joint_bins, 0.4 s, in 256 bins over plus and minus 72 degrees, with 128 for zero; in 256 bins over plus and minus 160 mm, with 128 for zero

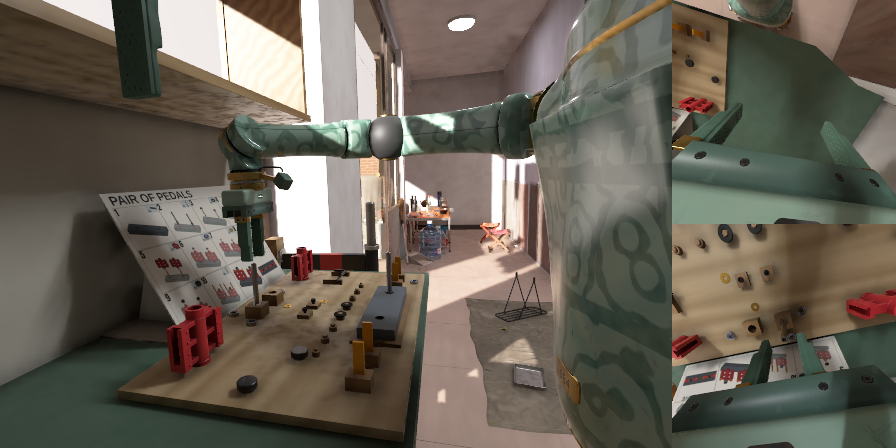R joints 102 30 -92 67 127 -109 74, 619 -222 940, 0 1 -100, 3 100 1, 36. L joints 137 51 -99 101 164 -131 99, 460 268 1141, 0 0 -100, 0 100 0, 110. Torso joints 265. Base. Camera 299 397 1078, 24 -96 -13, -97 -24 -5

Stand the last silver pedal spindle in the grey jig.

126 128 128 128 126 130 127 83 128 128 128 128 128 128 128 255 128 128 128 128
